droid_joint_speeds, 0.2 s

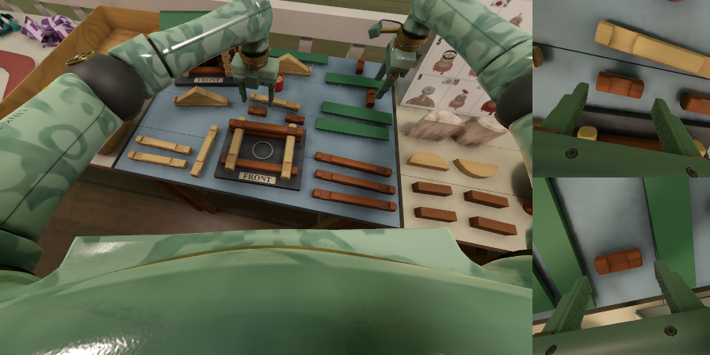R joints 81 37 -70 53 108 -109 -26, 612 -366 902, -1 -1 -100, 97 -26 -1, 71. L joints 83 4 -79 60 108 -111 -104, 564 14 902, 0 0 -100, -26 -97 0, 71. Torso joints 312. Base. Camera 134 -2 1323, 39 -1 -92, -3 -100 0

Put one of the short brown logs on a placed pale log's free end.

[0.00, 0.00, 0.00, 0.01, 0.00, 0.00, 0.00, 0.36, 0.00, -0.01, 0.00, -0.02, 0.00, 0.00, 0.01, 0.36, 0.000, 0.000, 0.000, 0.00]
